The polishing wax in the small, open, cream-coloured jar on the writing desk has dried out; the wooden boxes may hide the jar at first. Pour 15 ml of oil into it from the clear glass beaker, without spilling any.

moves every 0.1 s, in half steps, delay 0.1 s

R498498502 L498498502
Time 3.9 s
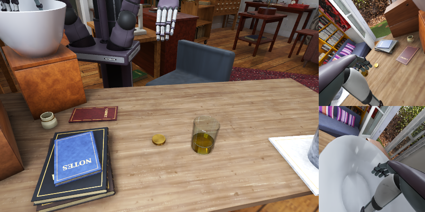C534 R374532456500600500482500402114t515476637i521609641m504609641r487610636l472611618e332473565 L501547457500600500518500598114t515524637i521391641m504391641r487390636l472389618e479473566

L502500500500498502500
L507504495497496504500
L516512486497492508500
R499498504 L524522475494488513500
L536532463493482519500
L547540452490476525500
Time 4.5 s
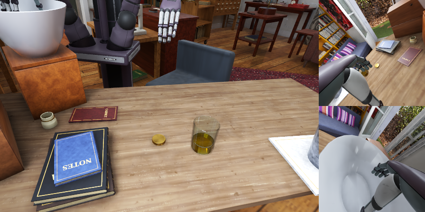C534 R374532456500600500482500402114t515476637i521609641m504609641r487610636l472611618e332473565 L504549453494600498513503599114t515524637i521391641m504391641r487390636l472389618e480474561

L554548445488472529500
L559552440488468531500
L561554438488468531500
L561556438488466531500
L559556438485466532500
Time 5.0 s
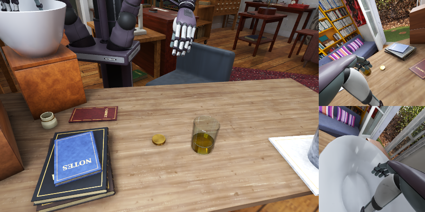C534 R374532456500600500482500402114t515476637i521609641m504609641r487610636l472611618e332473565 L514560440475596488491510599114t515524637i521391641m504391640r487390636l472389618e485480544

L559556438485466532500
L561556438485468532500
L559556438485468532500
L559558438485468532500
L557558439485466532500
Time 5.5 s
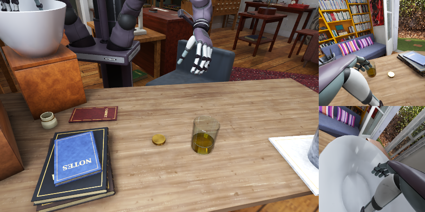C534 R374532456500600500482500402114t515476637i521609641m504609641r487610636l472611618e332473565 L527572426458586471465514592114t515524637i521391641m504391640r487390636l472389618e494492530

L557558440487466533500
L555558439487466533500
L555558437485466532500
L555558437485466532500
L555556439485468532500
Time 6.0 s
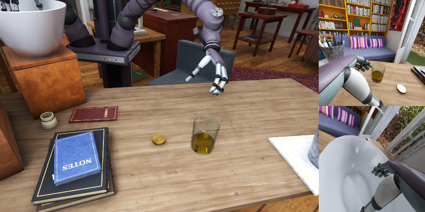C534 R374532456500600500482500402114t515476637i521609641m504609641r487610636l472611618e332473565 L539584411449571452441511580114t515524637i521391641m504391640r487390636l472389618e503509520

L551554441487468533500
L546550446488470529500
L539542453488474525500
L529532464491480519500
L520522475494486513500
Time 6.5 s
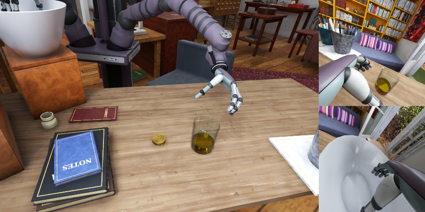C534 R374532456500600500482500402114t515476637i521609641m504609641r487610636l472611618e332473565 L549595399447555436424502565114t515524637i521391641m504391640r487390636l472389618e508527513

L512512484497490508500
L505504493497494504500
hold
hold
hold
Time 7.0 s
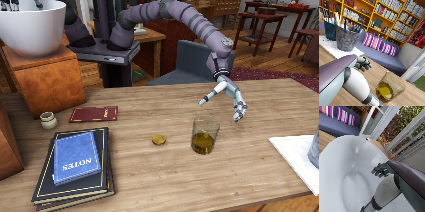C534 R374532456500600500482500402114t515476637i521609641m504609641r487610636l472611618e332473565 L552597396448551432420500561114t515524637i521391641m504391640r487390636l472389618e509530512

hold
hold
L497494504
hold
L497494504
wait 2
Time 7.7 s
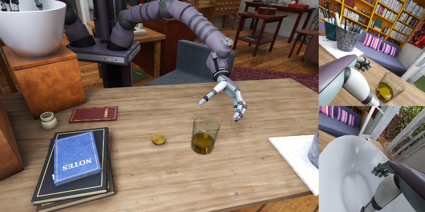C534 R374532456500600500482500402114t515476637i521609641m504609641r487610636l472611618e332473565 L551597396448551432420500561114t515524637i521391641m504391640r487390636l472389618e509530512

L494502497496500501500
L491510491493500505500
L483524479486500510500
L474536468482500516500t500496502i500505500m500505500r500505500l500504502
L466544457477500519500
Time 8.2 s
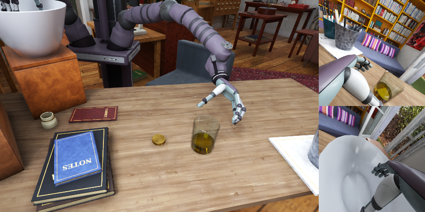C534 R374532456500600500482500402114t515476637i521609641m504609641r487610636l472611618e332473565 L549600392446545429421500561114t515523638i521392641m504392640r487391636l472390619e510536511

L463546450475500521500i500505500m500505500r500505500
L459540448475500519500t500496501i500501500m500501500r500505500l500504501
L459532448478500515500t500489503i500504501m500502500
L460524452482498514500t500497500i500503500m500503500
L464516458484498510500t500491502i500505500m500503500
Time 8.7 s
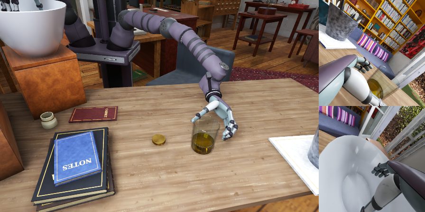C534 R374532456500600500482500402114t515476637i521609641m504609641r487610636l472611618e332473565 L541608381441526424421500561099t515513641i521399641m504398640r488399636l472396621e509556507

L470510467489498508500t500503499i500500499
L479506479i500499500
L488502488495500503500
hold
Lt500501500
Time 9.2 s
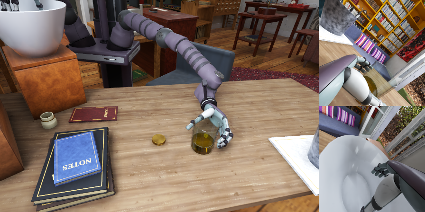C534 R374532456500600500482500402114t515476637i521609641m504609641r487610636l472611618e332473565 L537609376440519422421500561101t515516640i521399641m504399640r488399636l472396621e505564504

Lt500495500i500504500m500505500r500505500l500504500
Lt500495500
Li500504500m500505500r500505500l500504500
Lt500496500i500504500m500505500r500505500l500504500
Li500505500m500505500r500505500l500504500
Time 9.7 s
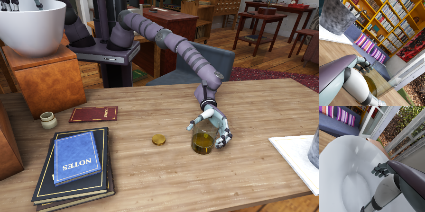C534 R374532456500600500482500402114t515476637i521609641m504609641r487610636l472611618e332473565 L537609375440519422421500561088t515509640i521406641m504407640r488407636l472404621e505565504

Lt500497500i500505500m500505500r500505500l500504499
Lt500497500i500505500m499500500r500505500l500504499
Lt500497500i500505500m500499500r500505500l500504500
Lt500497500i500505500r500505500l500506500
Lt500496500i500499500r499500500l500506500
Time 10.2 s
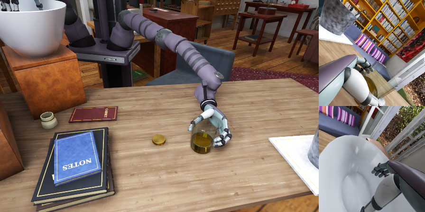C534 R374532456500600500482500402114t515476637i521609641m504609641r487610636l472611618e332473565 L537609375440519422421500561081t515506640i521412641m504408641r488413636l472411621e505565504

Lt500488501i500505500m500504500r500501500l500501500
Lt501475500i500513499m500508499r500503500l500499500
Lt501465498i499520497m500510498r501505500
Lm500508499r500506499
Lt501465497i499522497m500510499l500503500
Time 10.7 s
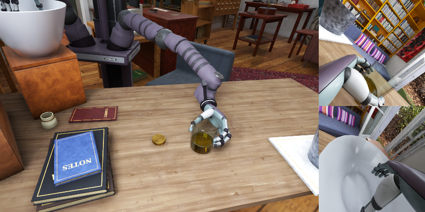C534 R374532456500600500482500402114t515476637i521609641m504609641r487610636l472611618e332473565 L537609375440519422421500561075t516502640i521412641m504411640r487412636l472412620e505565504

hold
Lr501506500
hold
hold
L497490504
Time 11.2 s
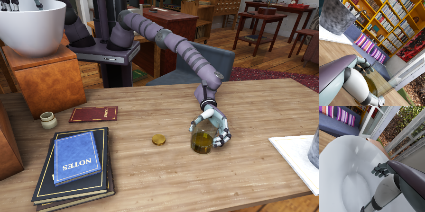C534 R374532456500600500482500402114t515476637i521609641m504609641r487610636l472611618e332473565 L537609375440519422421500561075t516502640i521412641m504411640r487412636l472415620e505565504

L497480504
L493464505500502500500
L485450506500504500500
L470440510500510498500
L452434513500518498500
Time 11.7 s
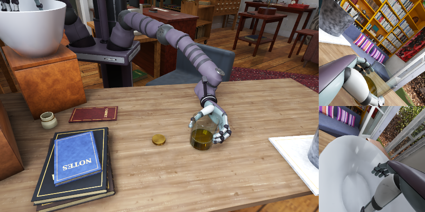C534 R374532456500600500482500402114t515476637i521609641m504609641r487610636l472611618e332473565 L535603376439519423422500563075t516502640i521412641m504411640r487412636l472415620e507556505

L429434518500528498500
L408440521500534498500
L392448523500540498500
L381456523501544496500
L378464523499546492500
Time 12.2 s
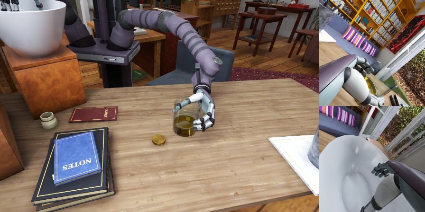C534 R374532456500600500482500402114t515476637i521609641m504609641r487610636l472611618e332473565 L515592380423520440439501579075t516502640i521412641m504411640r487413636l472415620e506542506

L378472523498546488500
L378478521498546486500
L380482521496544483500
L380484521496544483500t500466497
L380486521497544481500
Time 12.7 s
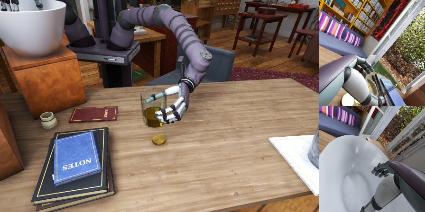C534 R374532456500600500482500402114t515476637i521609641m504609641r487610636l472611618e332473565 L489588386410528467468507594075t516502640i521412641m504411640r487413636l472415620e501536503

L378488521497544481500
L378488521497544481500
L378486523495544481500e444488468
L378486523495544481500
L376486521495544481500
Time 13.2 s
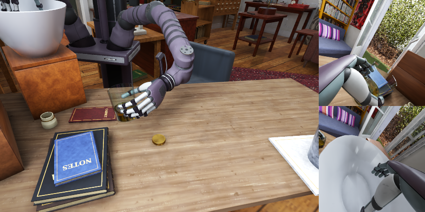C534 R374532456500600500482500402114t515476637i521609641m504609641r487610636l472611618e332473565 L463587391409540496501512599075t515502640i521412641m504411640r487412636l472415620e491533497

L376486521497542481500
L376488521497542481500
L378488521495540481500
L387490516493536479500
L395494511489530476500
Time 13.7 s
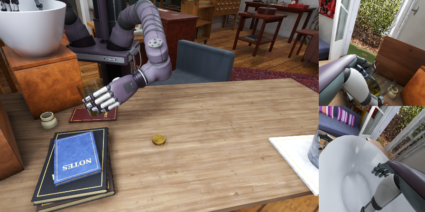C534 R374532456500600500482500402114t515476637i521609641m504609641r487610636l472611618e332473565 L438586396417553520532513594075t515502640i521412641m504411640r487412636l472415620e477531491

L407498503486524474500
L417504498482516473500
L430506492478510471500
L439510487476504468500
L444512484472500468500
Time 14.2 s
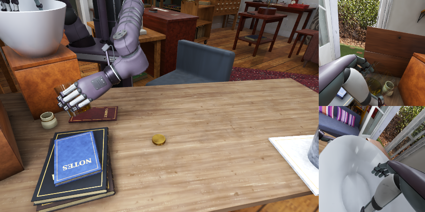C534 R374532456500600500482500402114t515476637i521609641m504609641r487610636l472611618e332473565 L422588395433571522545516588075t515502640i521412641m504411640r487412636l472415620e466527490

L444514484472500468500
L448514484472500470500
L450514485474500470500
L455512488477500475500
L461508490479500477500
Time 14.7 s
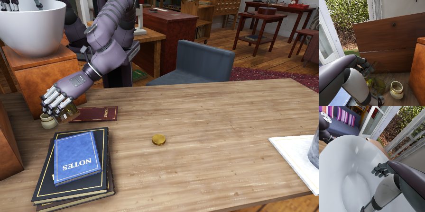C534 R373532456500600500482500402114t515476637i521609641m504609641r487610636l472611618e332473565 L412593390450586507550522584075t515502640i521412641m504411640r487412636l472415620e457520491

L471504494484500484500
L480502495490500488500
hold
L494500501
L498498502498500498500
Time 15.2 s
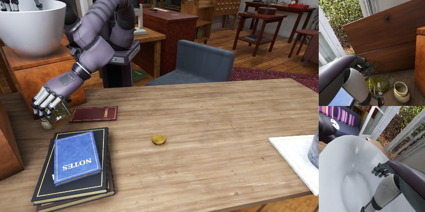C534 R373532456500600500482500402114t515476637i521609641m504609641r487610636l472611618e332473565 L408594388457590501552524582075t515502640i521412641m504411640r487412636l472415620e454518491

hold
hold
hold
hold
hold
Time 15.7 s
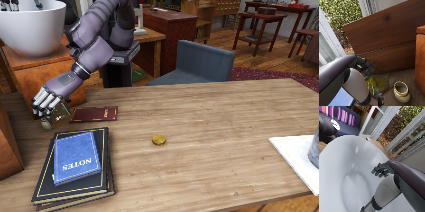C534 R373532456500600500482500402114t515476637i521609641m504609641r487610636l472611618e332473565 L408594388458591501552523582075t515502640i521412641m504411640r487412636l472415620e453518492

hold
hold
hold
hold
L495500505498500500500
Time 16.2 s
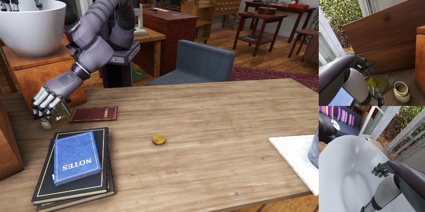C534 R373532456500600500482500402114t515476637i521609641m504609641r487610636l472611618e332473565 L408594388458591501552523582075t515502640i521412641m504411640r487412636l472415620e453518492

L491504507496498497500i500521497m501510499r499506499
L484508510495498493500
L482510510493500491500
L482510512492500489500
L482506510490500488500
